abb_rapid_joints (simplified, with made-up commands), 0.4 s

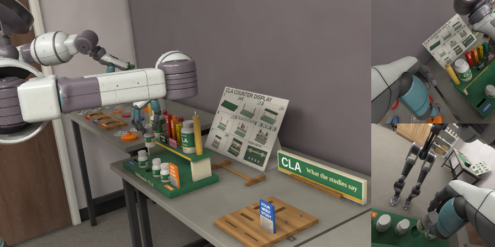R joints 112 20 -94 89 126 -89 -98, 593 70 216, 0 1 -100, -97 25 0, 24, tips 22 35 153, 34 79 155, 9 80 154. L joints 121 80 -90 126 76 -65 35, 615 337 332, 0 0 -100, -97 25 0, 48, tips 22 -23 153, 34 -92 155, 9 -92 154. Torso joints 481. Base. Camera -135 -1506 744, 47 83 -29, 85 -52 -10
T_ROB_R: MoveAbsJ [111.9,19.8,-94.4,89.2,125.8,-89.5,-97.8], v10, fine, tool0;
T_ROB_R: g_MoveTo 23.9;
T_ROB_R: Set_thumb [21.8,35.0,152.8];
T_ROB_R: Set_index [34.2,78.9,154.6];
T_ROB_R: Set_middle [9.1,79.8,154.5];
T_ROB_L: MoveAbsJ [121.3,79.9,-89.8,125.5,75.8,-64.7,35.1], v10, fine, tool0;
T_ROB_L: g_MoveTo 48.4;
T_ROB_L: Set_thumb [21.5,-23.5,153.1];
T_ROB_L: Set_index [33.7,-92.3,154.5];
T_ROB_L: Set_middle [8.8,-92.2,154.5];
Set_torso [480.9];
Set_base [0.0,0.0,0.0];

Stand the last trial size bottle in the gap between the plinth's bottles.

T_ROB_R: MoveAbsJ [106.7,16.0,-97.8,85.8,120.6,-88.4,-104.7], v300, fine, tool0;
T_ROB_R: g_MoveTo 9.2;
T_ROB_R: Set_thumb [22.8,50.0,148.8];
T_ROB_R: Set_index [33.0,72.1,152.6];
T_ROB_R: Set_middle [8.6,72.7,152.0];
T_ROB_L: MoveAbsJ [121.3,80.0,-89.8,125.5,75.9,-64.7,35.1], v10, fine, tool0;
T_ROB_L: g_MoveTo 48.8;
T_ROB_L: Set_thumb [21.9,-23.1,153.1];
T_ROB_L: Set_index [33.1,-92.7,154.5];
T_ROB_L: Set_middle [8.8,-92.8,154.4];
